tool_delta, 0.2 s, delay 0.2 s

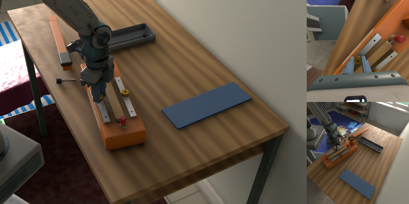R -131 821 916, 0 100 0, 43 0 90, 22. Base. Camera 909, 3 68 74, 100 -4 0

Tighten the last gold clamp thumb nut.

R500500500500500583478 B500500500
